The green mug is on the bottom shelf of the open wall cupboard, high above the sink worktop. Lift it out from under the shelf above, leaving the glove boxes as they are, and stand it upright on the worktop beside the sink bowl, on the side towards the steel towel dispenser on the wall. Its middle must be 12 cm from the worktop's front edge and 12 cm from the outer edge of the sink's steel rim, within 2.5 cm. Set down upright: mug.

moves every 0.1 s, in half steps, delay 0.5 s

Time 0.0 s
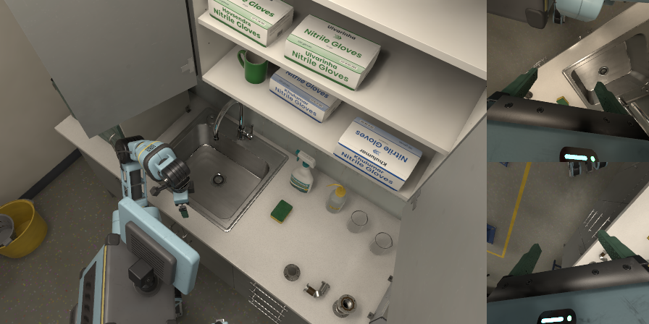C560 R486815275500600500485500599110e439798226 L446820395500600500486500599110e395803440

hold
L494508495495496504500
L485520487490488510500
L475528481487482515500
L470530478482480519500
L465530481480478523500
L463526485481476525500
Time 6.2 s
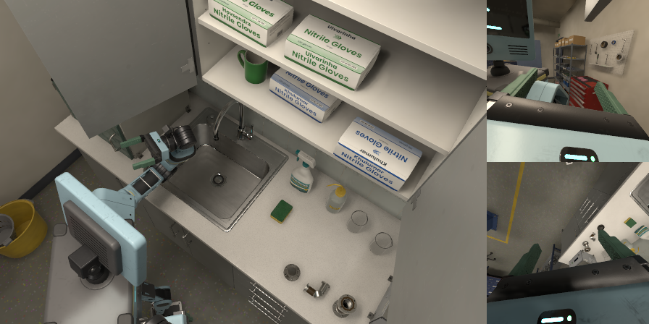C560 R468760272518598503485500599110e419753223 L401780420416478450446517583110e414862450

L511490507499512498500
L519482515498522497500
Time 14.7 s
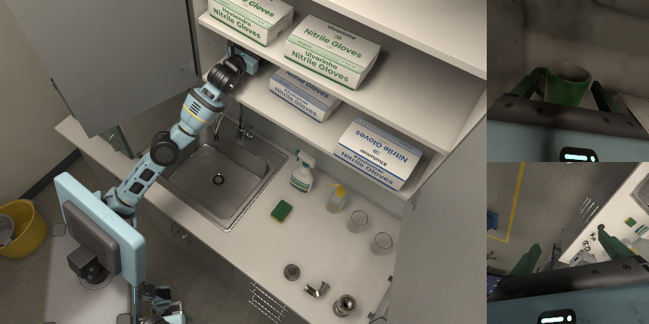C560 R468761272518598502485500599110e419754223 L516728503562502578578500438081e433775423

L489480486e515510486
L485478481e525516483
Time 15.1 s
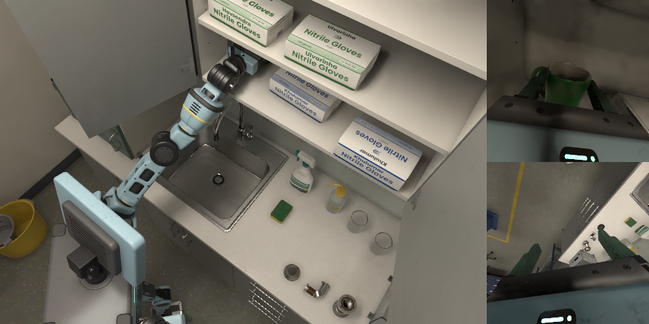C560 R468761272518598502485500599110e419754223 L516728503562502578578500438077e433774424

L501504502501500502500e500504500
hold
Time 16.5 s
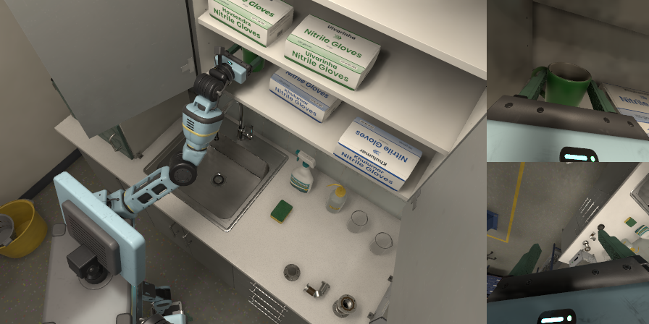C560 R468760272518598502485500599110e419753223 L503723484562501578578500438077e451790407

hold
hold
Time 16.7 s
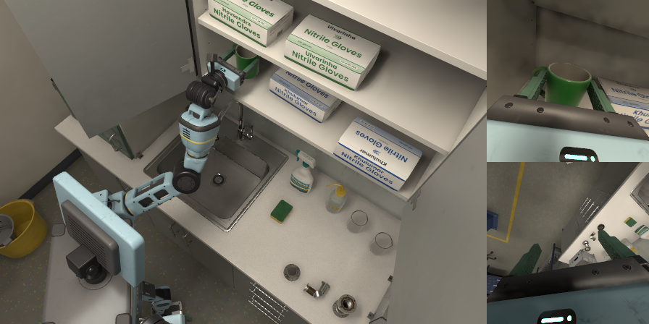C560 R468760272518598502485500599110e419753223 L500723479562501578578500438077e453792403

hold
L489496486
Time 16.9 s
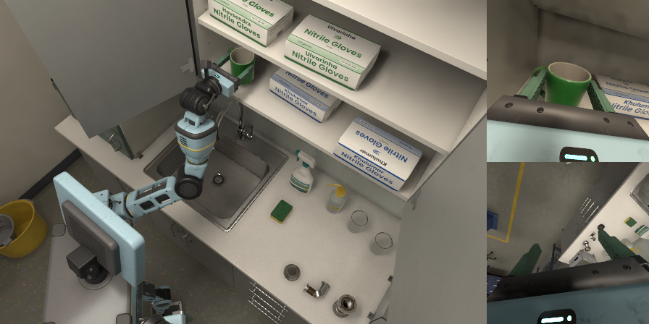C560 R468761272518598502485500599110e419754223 L496723473562502578578500438077e454794399

L477494470
L462492451
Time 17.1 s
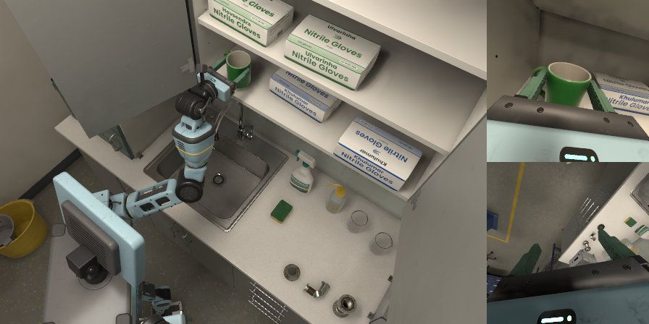C560 R468761272518598502485500599110e419753223 L495723471562502578578500438077e454794399

L452492438
L451496431499500498500
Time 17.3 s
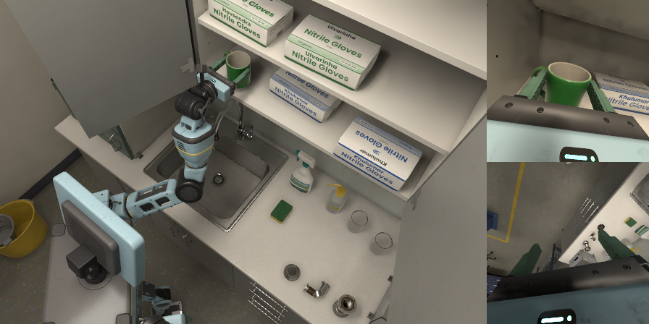C560 R468761272518598502485500599110e419754223 L495723471562502578578500438077e454794399

L455502429
L465512426
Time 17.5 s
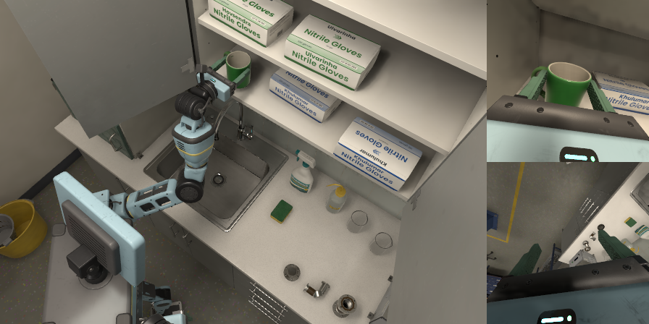C560 R468761272518598502485500599110e419754223 L493723470562501578578500438077e455794397

L474518421e510524457
L486526420e511536471
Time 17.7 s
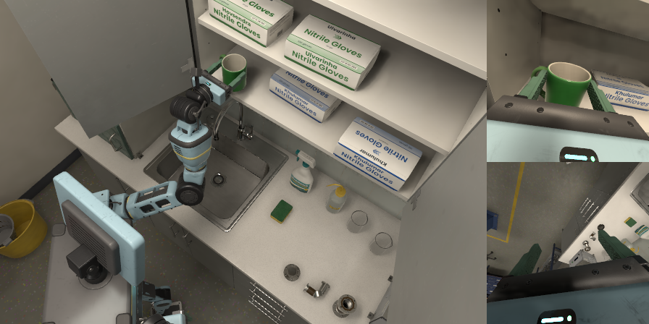C560 R468761272518598502485500599110e419754223 L489722464562501578578500438077e455794393

L494532421e512542480
L501538423e510546477
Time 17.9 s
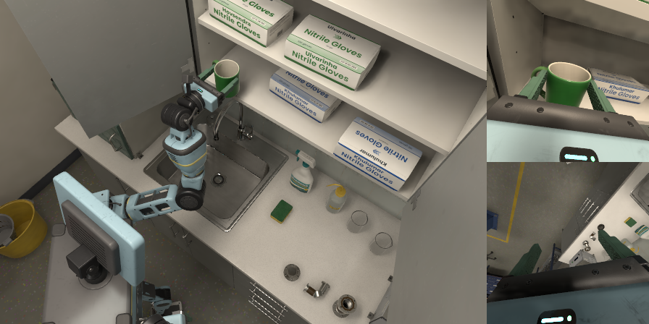C560 R468760272518598502485500599110e419753223 L484722456562501578578500438077e456795388

L508548425e512554486
L513550429e511556484
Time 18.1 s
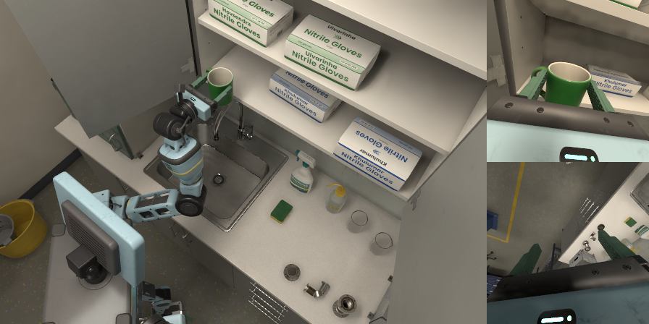C560 R468761272518598502485500599110e419754223 L480724448562501578578500438077e457797383

L521558436500502500500e508562474
L524562440e506566485
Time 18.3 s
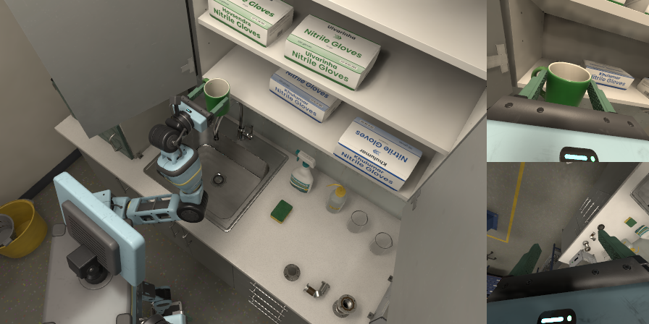C560 R468760272518598503485500599110e419753223 L478727437562501578578500438077e458802381

L524566446500502500500e504568499
L528580458500504500500e502582496
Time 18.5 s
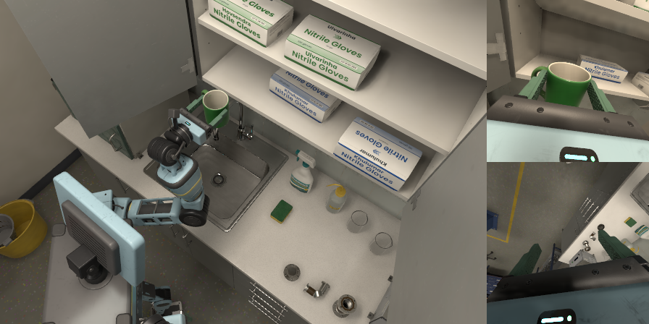C560 R468761272518598502485500599110e419753223 L479731431562501578578500438077e459807379

L530588467e496590488
L532594470500504500500e489598486
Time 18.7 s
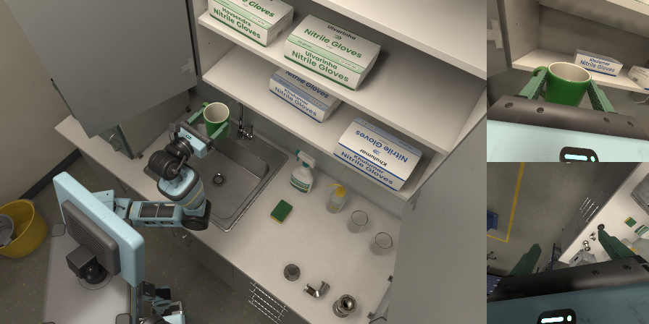C560 R468761272518598502485500599110e419754223 L480737424562501578578500438077e460814376

L531600471e482602486
L531604471500504500500e477602506
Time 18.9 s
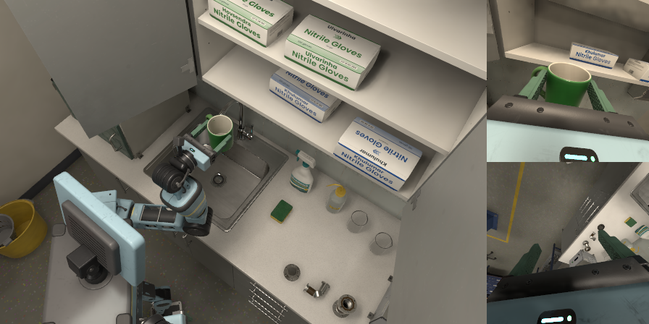C560 R468760272518598503485500599110e419753223 L483746416563501578578500437077e461821376

L531604471500504500500e473598524
L529604472500504500500e465596517
